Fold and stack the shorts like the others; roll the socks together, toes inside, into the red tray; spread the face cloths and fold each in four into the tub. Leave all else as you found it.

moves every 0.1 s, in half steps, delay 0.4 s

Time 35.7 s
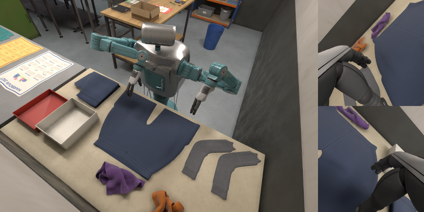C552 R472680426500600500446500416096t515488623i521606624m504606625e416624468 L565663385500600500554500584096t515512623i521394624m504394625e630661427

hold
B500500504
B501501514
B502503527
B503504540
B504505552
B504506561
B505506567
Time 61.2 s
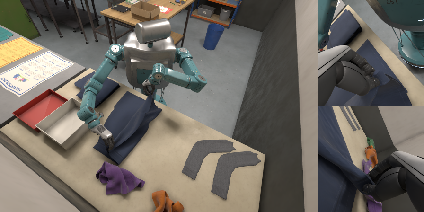C552 R444703335513588454582464455001t516543622i522559626m505558625e401685433 L499684423523596487584473453000t517457622i520443625m505445624e572657425

hold
L495502503
L489504506499500499500
R500500500499500499500 L478506510497500495500
R500500500498500496500 L470508513495498493500
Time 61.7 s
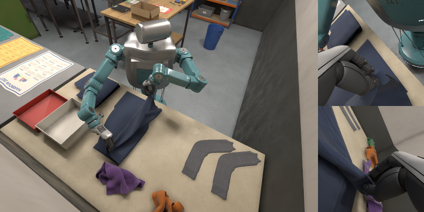C552 R444702335513588454582464455001t516543622i522559626m505558625e401685433 L499684423523596487584473453000t517457622i520443625m505445624e572657425

R497502500 L460512518497498492500
R497502500498500496500 L457516521495498490500
L455520521495498490500
R499500501498500496500 L455522521495500490500
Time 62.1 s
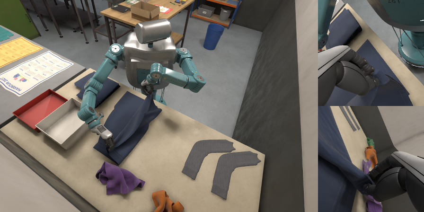C552 R444702335514587453582463455001t516543622i522559626m505558625e401685433 L496685425526596486584471454000t517457622i520443625m505445624e569656425

R500500500498500496500 L456522520494500489500
R497502500497500497500 L457524521492498491500
R497502500497500497500 L459524519494498492500
R499502501498500496500 L460526521495500490500e452480506
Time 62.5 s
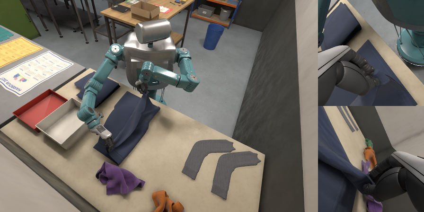C552 R444703335516586452581461456001t516543622i522559626m505558625e401686434 L487688429532593483582464456000t517457622i520443625m505445624e559655423

R500502500498500496500 L461530519495500490500e454470507
L461532519494500492500e454470510
R499502499499500499500 L463536518495500493500e453476511
R497502500 L466536518497500492500e454486513
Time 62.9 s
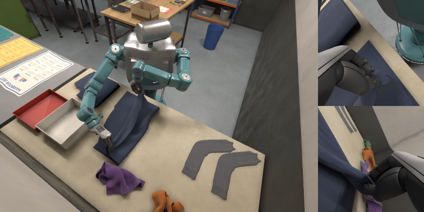C552 R444703335518585451580458456001t516543622i522559626m505558625e400687434 L478693433539590480579456458000t517457622i520443625m505445624e548654423

R497504500500500497500 L473534516497500492500e458500511
L477530511495500493500e465510509
R500502500499500499500 L485522508m500511494
R499502501499500499500 L490514505499500499500
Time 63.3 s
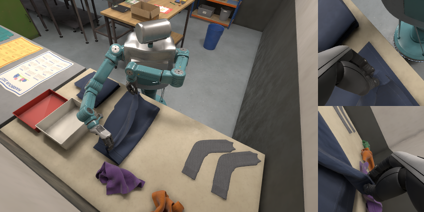C552 R444703335519584450579456457001t516543622i522559626m505558625e400688435 L471700437545586476576449460000t517457622i520443625m505445624e537648425

L495506503499500499500
R500500500
hold
hold
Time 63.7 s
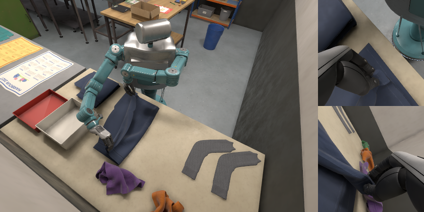C552 R443704335521584449578455457001t516543622i522559626m505558626e400689435 L467706439549583474574445461000t517457622i520443625m505445624e530649428

hold
hold
L499500501
L496500504
L492502509
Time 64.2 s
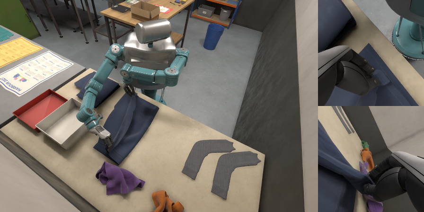C552 R443704335521584449578455457001t516543622i522559626m505558626e400689436 L466706439550583474573444462000t517457622i520443625m504446624e528649428

L488502513
R500502500 L485502514
L485502514
R499502501 L491502510
L493500507
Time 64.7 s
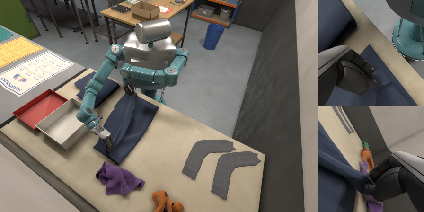C552 R443704335521584449578455457001t516543622i522559626m505558626e400689436 L465707441550583474573444462000t517457622i520443625m504446624e528650428

hold
hold
hold
hold
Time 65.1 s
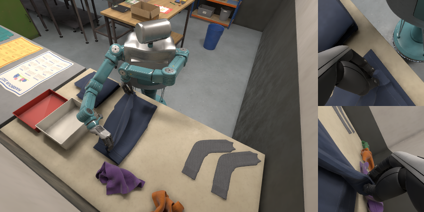C552 R443704335521584450578455457001t516543622i522559626m505558626e400689436 L463707443550583474573444462000t517457622i520443625m504446624e525650429

Rt503529484i498474488m500487493 Lt503470483i499524488m500509495
Rt501515493i498484493m500493496 Lt501484493i500514494m500504498
Rt499498501i499496498m500499499 Lt499502500i500502499m500497500
Rt499491502i500500499m500502499 Lt498509502i500498500m501495501
Rt499491502i501501500m500501500 Lt498510502i500497500m501495501
Rt500493502 Lt498508502
Rt500491500i500505500m500505500 Lt499508501i500494501m500494501
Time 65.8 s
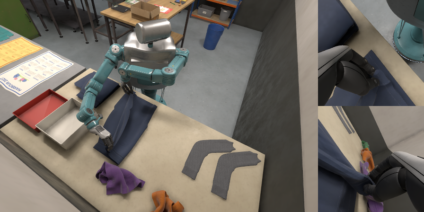C552 R443704335521584450578455457001t516542622i521559626m504558626e400689436 L462707443550583474573444462000t517458622i521443625m504445624e524650429

Rt500494500i500505500 Lt500505500i500495500m500495500
Rt500497500 Li500496500
hold
Rt500501500
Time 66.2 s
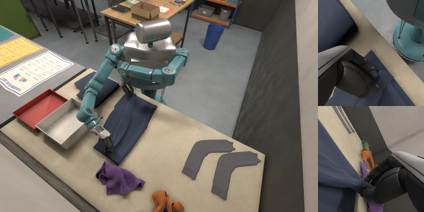C552 R443704335521584449578455457012t515532625i521560625m504560626e400689436 L462707443550583474573444462012t515467625i521440625m505440625e524650429

hold
Rt500496499i500505500m500505500 Lt500505500i500495500m500495500
Rt500496500
hold
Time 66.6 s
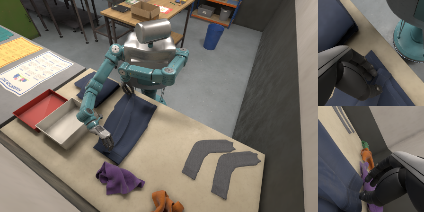C552 R443704335521584449578455457021t515528625i521564625m504564625e400689436 L462707443550583474573444462021t515471624i521435625m505435625e524650429

hold
Rt500495500i500505500m500505500 Lt500504500i500495500m500496500
Rt500494500i500505500m500505500 Lt500505500i500495500m500495500
hold
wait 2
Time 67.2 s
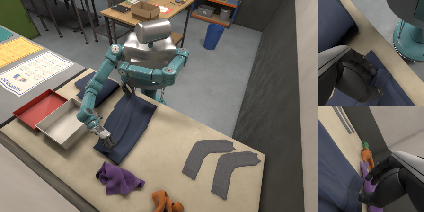C552 R443704335521584449578455457030t515525625i521569625m504569625e400689436 L462707443550583474573444462030t515476624i521431625m504430625e524650429

hold
Rt501496500i500505500m500505500 Lt501505500i500495500m500495500
Rt501495500
hold
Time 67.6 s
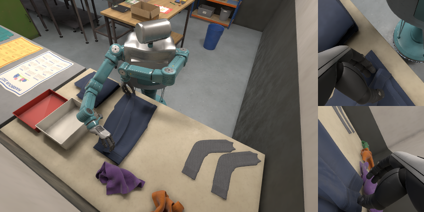C552 R443704335521584449578455457040t514519625i521574625m504574625e400689436 L462707443550583474573444462040t514481624i521426625m504426625e524650429

Ri500502500 Lt500502500
Rt500499500
hold
Rt500495500i500505500m500505500 Lt500505500i500495500m500495500
hold
Lt500505500
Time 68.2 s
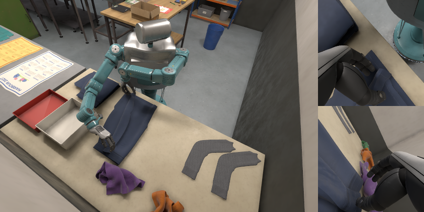C552 R443704335521584449578455457050t515514625i521579625m504579625e400689436 L462707443550583474573444462050t515485624i521421625m504421625e524650429

Rm500502500
Lt500501500
hold
Rt500495500i500505500m500505500 Lt500505500i500495500m500495500
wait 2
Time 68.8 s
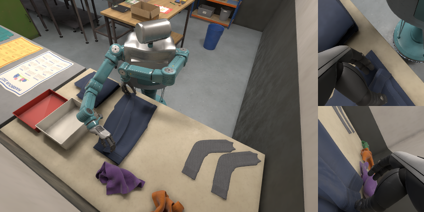C552 R443704335521584449578455457059t515510625i521584625m504584625e400689436 L462707443550583474573444462059t515491624i521416625m504416625e524650429

Ri500502500 Li500498500
Rt500499500
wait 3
R500496500501500501500t500499500i500501500m500501500 L500496500503500503500t500501500i500499500m500499500
R500490500504500504500t500497500i500503500m500503500 L501490499505500507500t500502500i500498500m500497500
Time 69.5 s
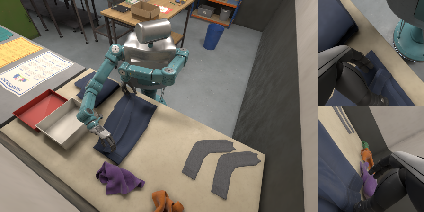C552 R443704335521584449578455457069t515504625i521589625m504589625e400689436 L462707443550583474573444462069t515495624i521411625m504411625e524650429

R503482503508498509500 L503480497508498515500t500503500i500497500
R506476508512498513500t500497500i500503500m500503500 L502472494511498521500
R511472518515500516500t500496500i500504500m500504500 L505468488513498525500t500504500i500496500m500496500e554492484
R514472526518500516500 L506470484514500529500i500498500m500498500e561486485
R517478532518498516500t500495500i500505500m500505500 L506474481515500532500t500506500i500495500m500494500e566490486
R518486537518498519500t500497500i500503500m500503500 L504482477516498530500t500502500i500498500m500498500e563502489
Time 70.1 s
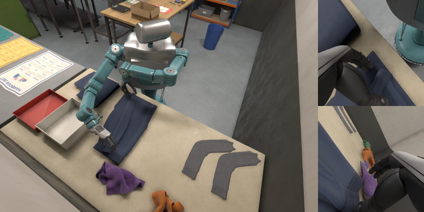C552 R443702336517587453581460456074t515502625i521592625m504591625e400685434 L462704443543587478578452460074t515497624i522409625m504409625e530651427

R520494544519500517500t500496500i500504500m500505500 L503490476516496530500t500505500i500495500m500495500e557524489
R520498550519502517500 L503498473515496532500t500502500e556538491
R520504558519502517500t500497500i499503500m500504500 L502502470514498529500t500504500i499496500m500495500
R521506564519502514500t500497500i499502500m500503500 L504504466511498526500m500497500
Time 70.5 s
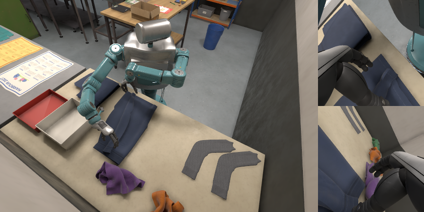C552 R446697341508593463584474453082t515498625i522596626m504595625e400681432 L462699441526596486585471457081t515501624i522406625m504406625e540649425

R521510567516502512500i500502500 L501506466510496522500t500503500i500497500m500497500
R519512565516500512500t500497499i500502499m500503500 L499508465510496522500t500502500m500498500
R518512564515500510500i500502500 L501508466510498519500t500502500i500498500m500498500
R517512563515502510500i500502499m500502500 L501508466508498521500t500502499i500498499m500497500
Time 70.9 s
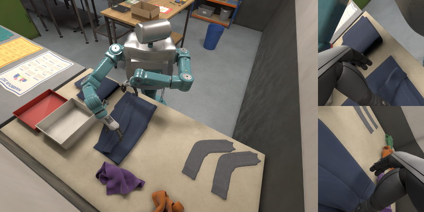C552 R450697354494597478586494449092t515493625i521601625m504600625e398678432 L462698434502600499590498457092t515506624i521400625m504400625e554658423

R516514560516502512500t500498500i500502500m500502500 L501510469510496522500
R515516556518502513500t500499500m500501500 L501512472511496523500t501502499i500497499m500497500
R511520545518502513500t501498500i500502500m500502500 L501516477511496523500i500495499
R505524531516502512500 L500520484510496522500
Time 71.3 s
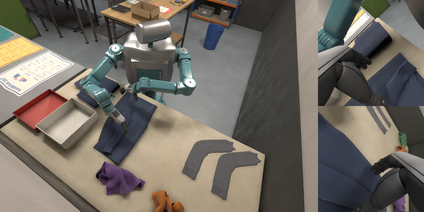C552 R453699367486598487586505449096t515491624i521603625m504603625e396679433 L462699428488599505590513459096t515509624i521397625m504398625e558665423

R500532516512500508500 L499528492505498515500t500501500
R498538506 L496536499
R493532505 L492534503
R489522506 L489524506e493506502
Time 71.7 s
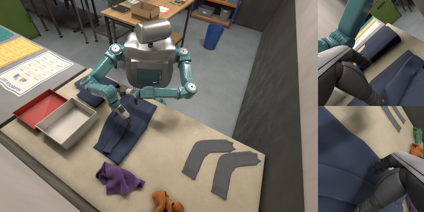C552 R456703379477597499584519449096t515489623i521605624m504605625e397679433 L461701423472595513588531463096t515512623i521397625m504394625e562675426

R485512508 L485512508e490498499
R482506508 L482504508
R479502508 L481502507
R479500511 L481502507
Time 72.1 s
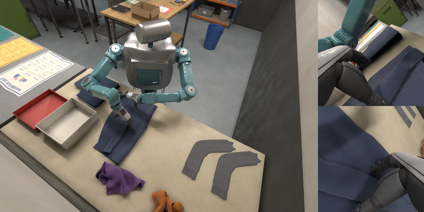C552 R455710381474596504583525450096t516488623i521604625m504606625e397682434 L460708422465592515585538465096t515512623i521394624m504394625e562682428

R479500511 L481500507
R479500511 L482500508t500499500
R479500508 L483500507
R483500507e482492511 L483500507
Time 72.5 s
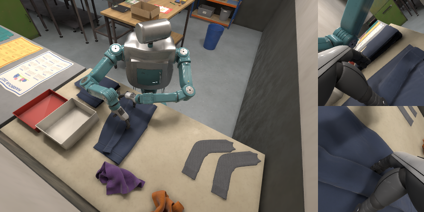C552 R452711383474596504583524450096t516488623i521604625m504606625e394683436 L457710423465593515586538465096t515513623i521394624m504394625e560682427

R488500505 L489500503
R493500505 L495500503t500499501
hold
Lt500499500
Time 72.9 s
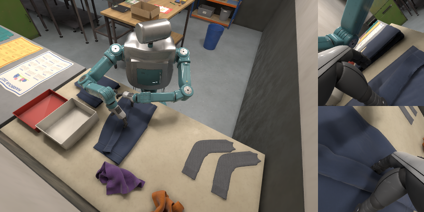C552 R447711385474596504583524450096t516488623i521604625m504606625e390683439 L453710425465593515586538464096t515513622i521394624m504394625e557682427

hold
hold
R497500500 L497500500
R493500502 L493500502
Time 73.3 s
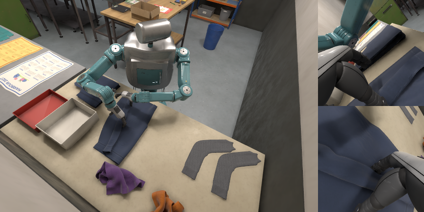C552 R446711386474596504583524450096t516488623i521604625m504606625e388682440 L451710426465593514586538465096t515512623i521394624m504394625e555682427

R488500505 L488500505t500501500
R485500508 L483500507
R481500510 L478500507
R477500511500502500500 L476500508
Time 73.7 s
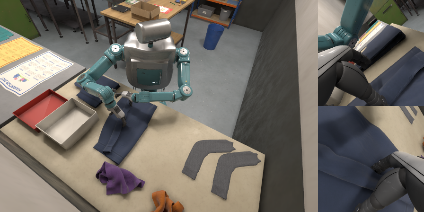C552 R445711386474596504583525450096t516488623i521604625m504606625e388682441 L451710426465593515586538464096t515512623i521394624m504394625e555682427

R475500513 L476500508t500499500
R477500511 L476500508
R477500511 L476500508
R475502513 L478500510e481492497
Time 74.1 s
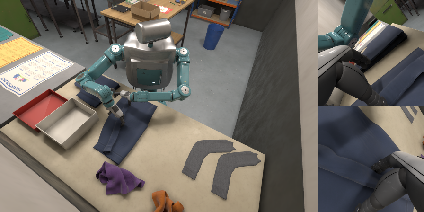C552 R442711388474596504583524450096t516488623i521604625m504606625e385681442 L448710427465593515586538464096t515513622i521394624m504394625e552682427

R475500513 L478500510e484488497
R475500513 L479500508t500501499e484486497
R477500511 L481500510t500503498e483486498
R478500513 L481500510t500503498e484488500
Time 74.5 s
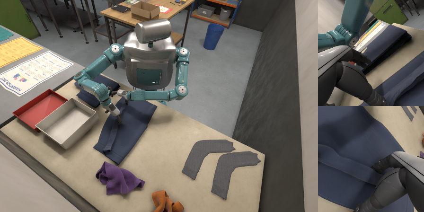C552 R437711391474596504582524449096t516488623i521604625m504606625e380681447 L442710429465593515586538464096t515513622i521394624m504394625e547681427

R477500514 L482500508e484492500
R475500513 L482500508t500499501e483496501
R475500513 L482500508t501497503e483498501
R478500513 L482498508
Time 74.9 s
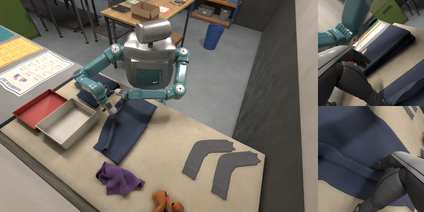C552 R432711393474596504582524449096t516488623i521604625m504606625e377680450 L438710431465593515586538464096t515514621i521394624m504394625e544679427

R478500513500500500500 L482500508
R475498513 L483500507t500499500
R478500513 L485500508
R482500511 L489500506
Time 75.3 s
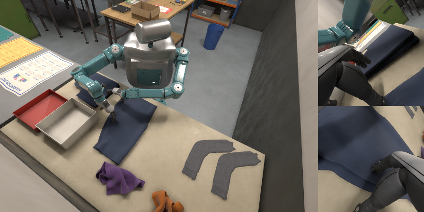C552 R426711396474596504582524449096t516488623i521604625m504606625e373679456 L434709433465593515586538464096t515514622i521394624m504394625e540677427

R488500508 L492500503
R492500503 L495500503
hold
hold
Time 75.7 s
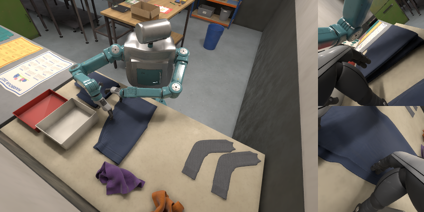C552 R422711399474597504582524449096t516488623i521604625m504606625e370678459 L431709434465593515586538464096t515512623i521394624m504394625e537677427

hold
hold
hold
hold
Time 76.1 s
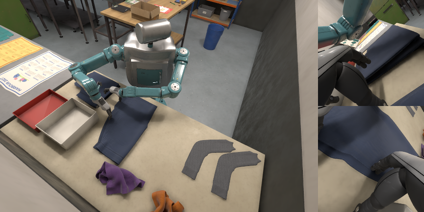C552 R420711399474596504582524449096t516488623i521604625m504606625e369677461 L430709435465593515586538464096t515512623i521394624m504394625e536677428

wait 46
R500498500 L500498500
R500490500499502499500 L500490500501498499500
R500476500498506496500 L501478499500494497500
R503456503498510493500 L504456493498486493500
R504440504497514492500t499501500i500501500m500499500 L508442488495480490500t500499501i500502501m500501500
R507448504497522492500 L515450484497476489500i500501501e518422486
R509466505497528492500t500502501i500499500m500498500 L520466478499472489500t500498501i500502501m500502500
R510480504497532492500t500502501i500499500 L527480470501470490500
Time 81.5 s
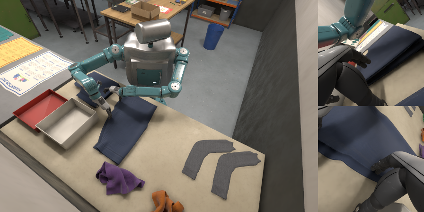C552 R420709400475597504582523447096t516488623i521604625m504606625e368676461 L430707435466593514587537466096t515512623i521394624m504394625e537675427

R507486504497532492500t500503501i500498501m500497500 L536486462501468490500t500497501i500502501m500502500
R509490505498534493500 L547488453501468490500m500502500
R510492506498534493500t500502500i500498500m500497500 L556490446501470490500m500502500
R512492505497532495500t500504501i500496501m500499500 L562492440502470491500t500496501i500502500e550464501
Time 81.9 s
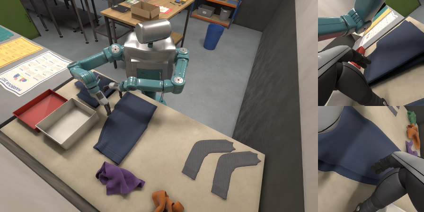C552 R422698401483598505572516433096t515489623i521604625m504605625e367673462 L433697430472596506595528484096t515511623i521396625m504395625e542658424

R513492506497532495500t500509502i500493501m500497500 L566492435504470490500t500489503i500507502m500504501
R512492508497534495500t500503500i500499500m500499500 L567492434502470489500t500498500i500502500m500501500
R512494508497534495500t500508501i500496501m500497500 L566494435501470490500t500490501i500506501m500504500
R513494506498532493500t500497499i500501499 L563494438501470490500t500504499i500498499m500501500
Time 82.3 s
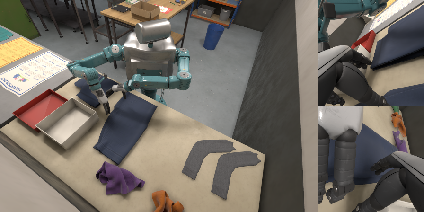C552 R425696402489599506554511417094t515492624i521601625m504602625e367672463 L444695419478598501597522506096t515508624i521398625m504398625e551649424

R515496508500532494500t500503500i500497500m500497500 L560496441501470490500t500501499i500496498m500503500
R513498506498534496500t500513501i500491501m500494500 L552498447501470490500e522470509
R514498505497534497500t500498499i500501499m500499500 L547500453501470490500m500503500e515472508
R514500505497534497500t500502500i500498500m500497500 L543500458501470493500
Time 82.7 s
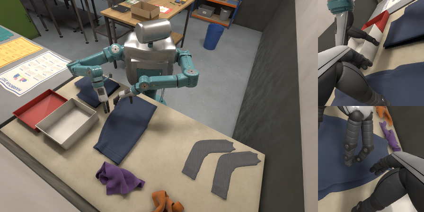C552 R427694403494600506535507407086t515498625i521598626m504600625e367672462 L457693407484599499595515526085t516502625i521404627m504400626e559645424

R516504503499532499500t500492499i500505499m500501500 L541504459502470494500t499499500
R519508503497534500500t500496499i500502499e524506467 L540510461504472496500t500494501m500501500
R519510503497534500500t500497499i500501499m500499500e524498467 L537512461503472497500t500484501i500501500m500504500
R519514503497534500500m500499500e524494467 L539516462503472497500t500500499i500496498m500501500
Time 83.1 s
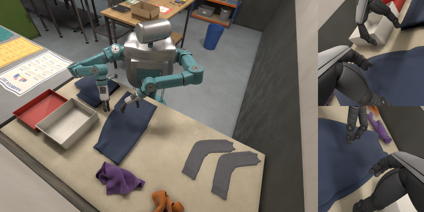C552 R431694404499600505508505400076t515503625i521593626m504596625e370674457 L470693395493600497587508549084t516503625i521405627m504403626e565640426

R519516503499534501500i500499500e523492465 L535518464501472496500t500504499
R520518502499532501500e528492463 L531520468501472496500
R520520502497532500500t500501500e528486466 L528522471503472497500
R518520500497530500500e522474469 L524522476503474497500t500501500
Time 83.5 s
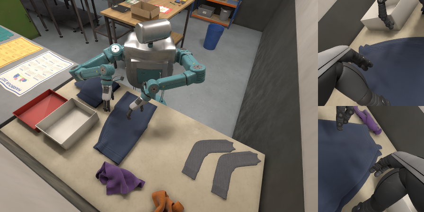C552 R434695405500600503487503401082t515499624i521595625m504596625e374675452 L477695387496600498577505564077t516497625i521406627m504405626e567639427

R516518500497526500500e518464473 L519522482503478497500
R510514501500520500500e513470482 L511516488501484499500t500493501m500502500
R506508500500512500500e509482490 L507510493501490499500t499500500i501493498m500500499
R503504500e504492496 Lt500501500i501495498
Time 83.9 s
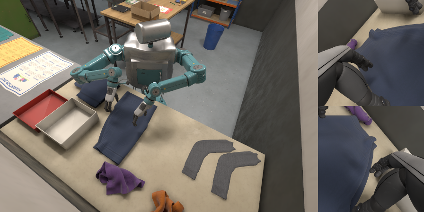C552 R438699405500600501463501407081t515499624i521594625m504595625e379673445 L484699380498600499562502579080t515501624i520405627m504405626e567639427

Lm500499500
R500500500500500500500 L500500500
hold
Li500496498
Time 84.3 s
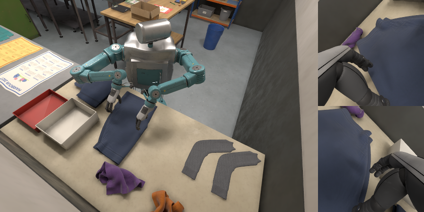C552 R440702405500600500449500414080t515499624i521594625m504595625e383667440 L487702377500600501551499586078t515498625i521404627m504406625e566640426

R501500499 Lt500496501i500495499m500502500 B500501499
R500500497 L501500499t500482501i500503501m500506500
R501500496 L503500497t501469499i499513502m500510500 B499502498
R500500494500498500500 L501500496500498500500t502467496i499518502m500511499 B498503497
R501500493 L501500496t500515499i500495498m500495500 B498504496
R501500490500498500500 L502500494500498500500i501489496 B498504495
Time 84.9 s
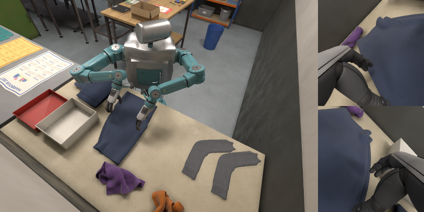C552 R440702405500600500449500414080t515499624i521594625m504595625e383667440 L487702377500600501551499586080t515500625i521404627m504405625e566640426

R502500489500498500500 L502502494500498500500i501487496 B497504494
R501500487500496500500 L502500494500496500500i501495497 B497505493
R501498487 L504498493 B497506492
R500500484500496500500 L506500490500496500500 B496507491
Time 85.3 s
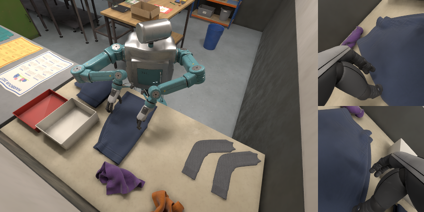C552 R441702405500600500449500414080t515499624i521594625m504595625e383667442 L488702377500600501551499586040t516473624i520420629m504415625e566640426

R502500483 L506502490500496500500i500499500 B495508491
R502500483500496500500 L506500490500496500500 B495509490
R503500481500496500500 L506500487500496500500 B495509489
R502500480500494500500 L506500487500496500500 B495509488
